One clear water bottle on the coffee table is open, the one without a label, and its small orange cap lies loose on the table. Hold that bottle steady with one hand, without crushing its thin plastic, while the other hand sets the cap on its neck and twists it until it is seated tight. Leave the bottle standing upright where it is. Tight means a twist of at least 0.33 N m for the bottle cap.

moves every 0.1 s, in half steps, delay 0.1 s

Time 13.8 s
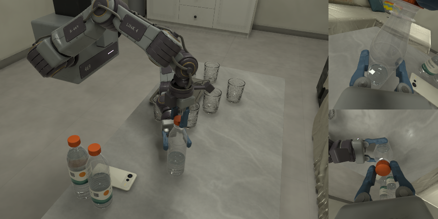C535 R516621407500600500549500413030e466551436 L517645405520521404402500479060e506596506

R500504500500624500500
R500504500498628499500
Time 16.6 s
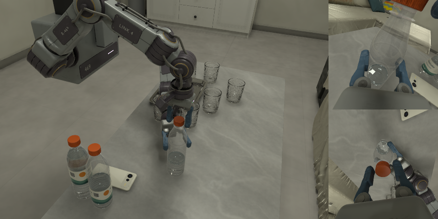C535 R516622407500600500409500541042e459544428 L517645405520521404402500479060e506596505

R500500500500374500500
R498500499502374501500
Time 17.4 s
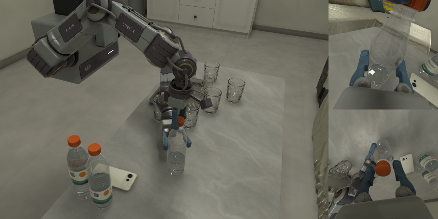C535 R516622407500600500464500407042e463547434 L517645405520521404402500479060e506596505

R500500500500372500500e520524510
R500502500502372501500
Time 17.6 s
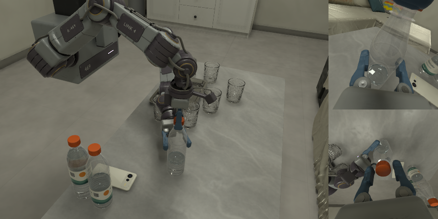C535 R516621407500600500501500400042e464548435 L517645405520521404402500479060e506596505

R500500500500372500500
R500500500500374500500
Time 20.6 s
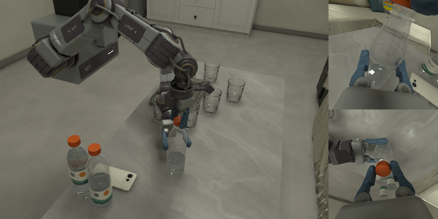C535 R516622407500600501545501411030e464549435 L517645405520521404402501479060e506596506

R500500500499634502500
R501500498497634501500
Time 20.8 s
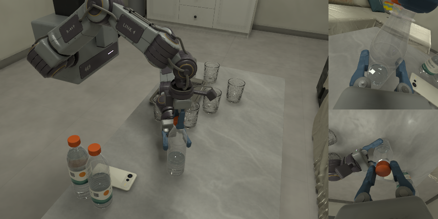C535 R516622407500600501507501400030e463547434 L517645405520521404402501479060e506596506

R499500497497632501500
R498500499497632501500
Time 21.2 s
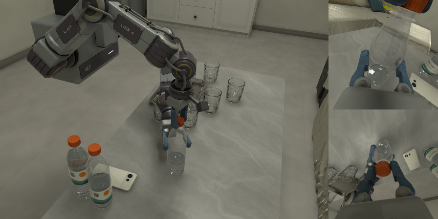C535 R516622407500600501433501425030e460545431 L517645405520521404402500479060e506596505

R500500500499634502500
R500500500499634502500
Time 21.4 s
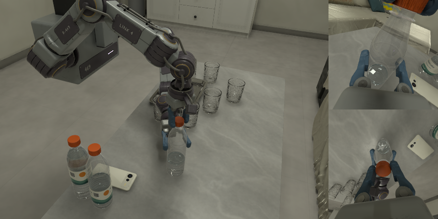C535 R516622407500600501409500458030e459544429 L516645405520521404402500479060e506596505

R500500500499634502500
R500500500499634502500
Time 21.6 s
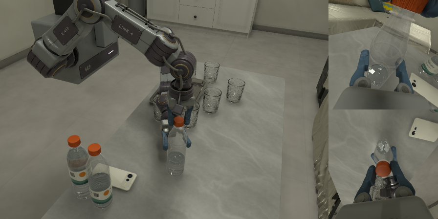C535 R516622407500600501400500496030e458544427 L516645405520521404402500479060e506596506

R500500500499630502500e497500486
R500500500499620502500
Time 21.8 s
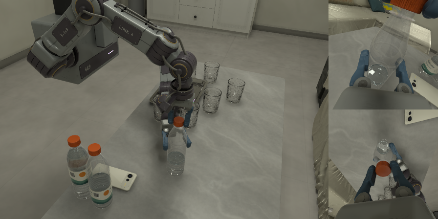C535 R516622407500600500403500526030e458544426 L516645405520521404402500479060e506596506

R500500500500604500500
R500500500500584500500
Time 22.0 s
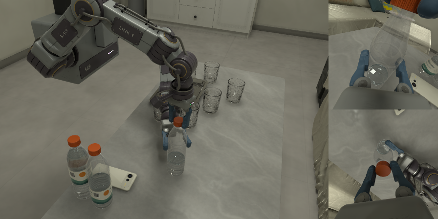C535 R516622407500600500426500567030e458544425 L516645405520521404402501479060e506595506

R498500499500564500500
R500500500500540500500
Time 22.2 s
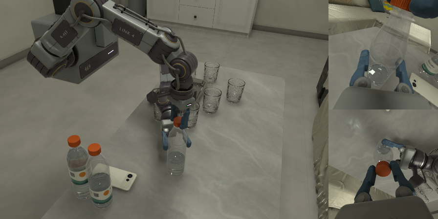C535 R516622407500600500447500585030e457544423 L516645405520521404402501479060e506595505

hold
hold
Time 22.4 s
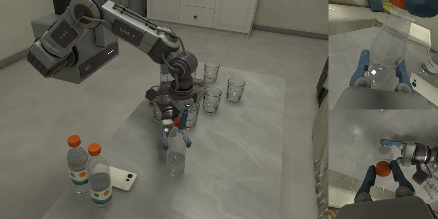C535 R516622407500600500460500592030e457544423 L516645405520521404402501480060e506596506

hold
hold
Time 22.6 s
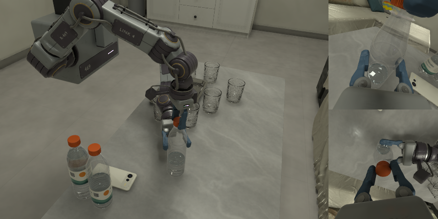C535 R516622407500600500462500593030e457544423 L516645405519521404402500480060e506596506

R500500500502512501500 L501500498500498500504
R499500502502522501500
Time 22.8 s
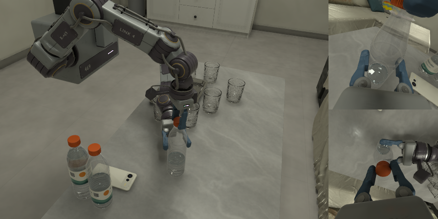C535 R516622407500600500462500593030e457544423 L516645405520521404402500480060e506596506

R499500502500528500500
R499500502500528500500
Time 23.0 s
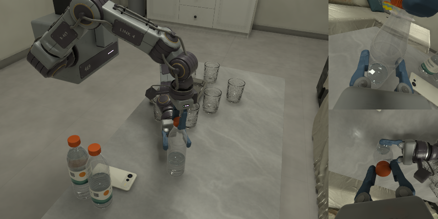C535 R516622407500600500467500594030e457544422 L516645405519521404402500480059e506596506

R500500500502520501500
R500500500502512501500
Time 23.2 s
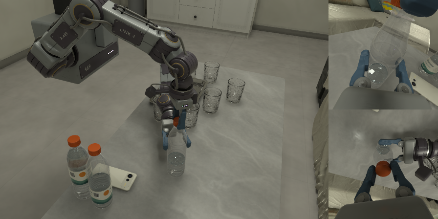C535 R516622407500600499474501597030e457544422 L516645405519521404402500481059e506596506

hold
hold
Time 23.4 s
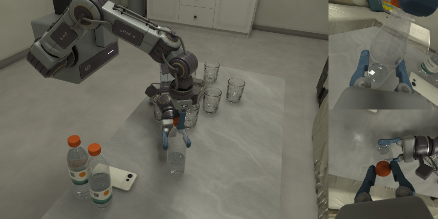C535 R516622407500600500477500597030e457545422 L516645405519521404402500481060e506596506

hold
R500500500500510500500
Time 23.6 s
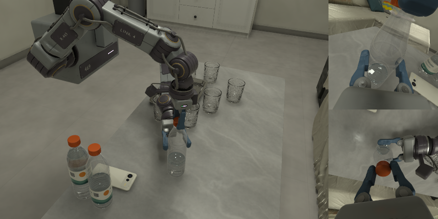C535 R516622407500600500478500598030e457545422 L516645405519521404402500481060e506596506

R500500500500518500500
hold
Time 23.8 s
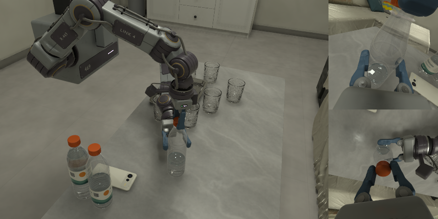C535 R516622407500600500479500598030e457545422 L516645405519521404402500481060e506596506

hold
hold
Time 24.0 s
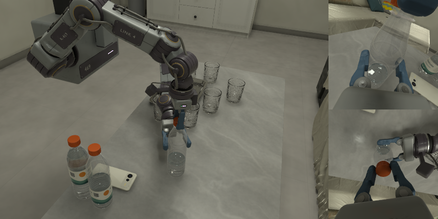C535 R516622407500600500484500599030e457545422 L516645405519521404402500481059e506596506

hold
R500500500500504500519 L500500500500496500513
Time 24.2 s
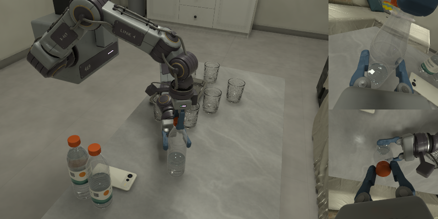C535 R516622407500600500484500599030e457545421 L516645405519521404402500481059e506596506

hold
hold
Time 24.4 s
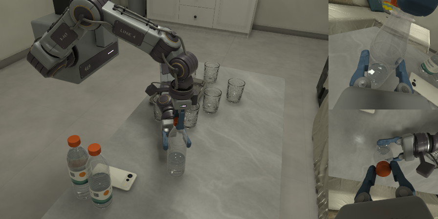C535 R516622407500600500485500599030e457545421 L516645405519521404402500480060e506596506

hold
L500500500
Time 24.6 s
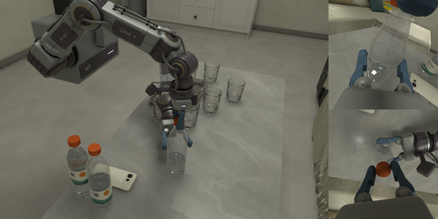C535 R516622407500600500486500599035e457545421 L517645405520521404402500479072e506596506

hold
hold
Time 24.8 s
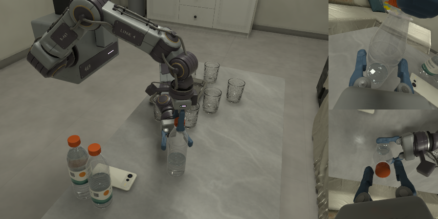C535 R516622407500600500486500599047e457545421 L516645405521521404402500479072e506596505

hold
R500492500 L500498504e506504509
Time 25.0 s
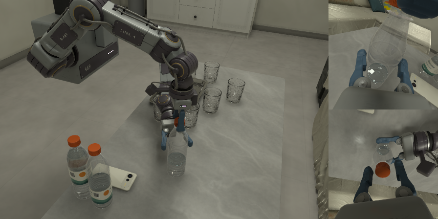C535 R516622407500600500486500599049e457545421 L517645405521521404402500479072e506596505

R500480500 L496496514e511496516
R497462501500498500500 L494494527e516486520
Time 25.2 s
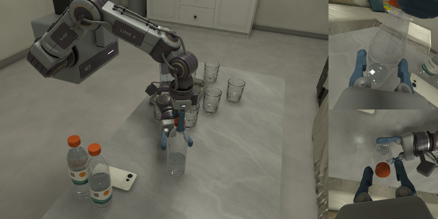C535 R516622407500600500486500599049e457545421 L517645405521521404402500479072e506596506

R490448501500496500500 L492492538e519480522
R478444498500488500500 L492490545
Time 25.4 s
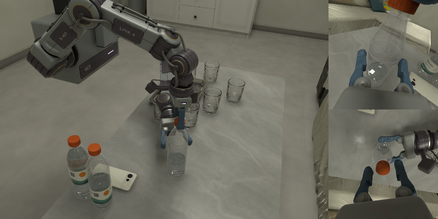C535 R516620407500600500486500599049e456544422 L516644406521521404402500479072e507595507

R460452496502476501500 L490490548
R445464493502464501500 L487490549
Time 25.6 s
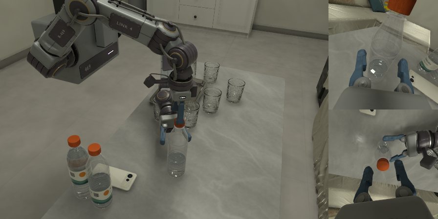C535 R515614407500600500483500599049e454541423 L515643411521521404402500479072e509593510

R434474491502458501500 L487490549
R433480493500458500500 L488490547
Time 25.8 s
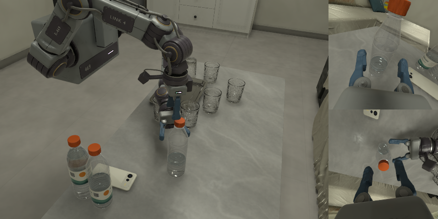C535 R510611406500600500474500597049e450538423 L514642415521521404402500479072e511590513

R438484493500460500500 L491492544
R448486495500466500500 L493492536
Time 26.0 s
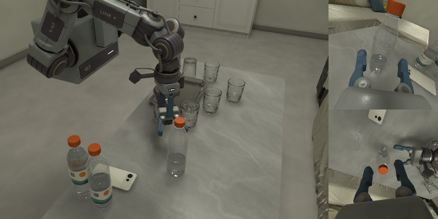C535 R504609406500600500462500592049e445534423 L513642420521521404402500479072e512588515

R460490496502474501500e468482513 L496494528
R472494496502484501500 L498496518
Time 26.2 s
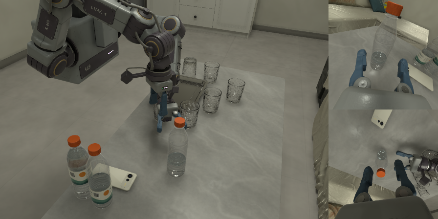C535 R500608405501600500452500588049e440532424 L513641423521521404402500479072e513587517

L499498509
R494498498500496500500
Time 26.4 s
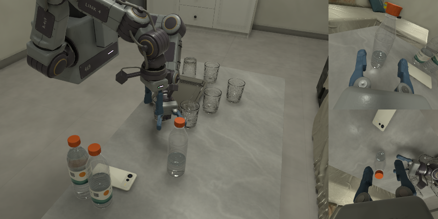C535 R497607405500600501447500585049e438531425 L512640425521521404402500479072e513586518

hold
hold
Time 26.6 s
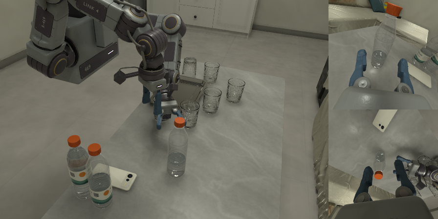C535 R496607405501600501446500584049e437531425 L512640425521521404402500479072e513586519

hold
hold
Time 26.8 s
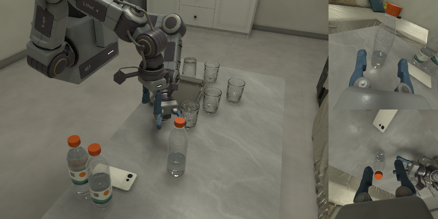C535 R496607405501600501445500584049e437530425 L512640425521521404402500479072e513586519

hold
hold
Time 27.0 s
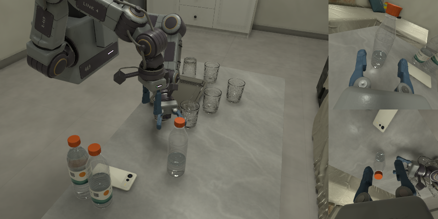C535 R496607405500600501445500584049e437530425 L512640425521521404402500479072e513586519

hold
hold
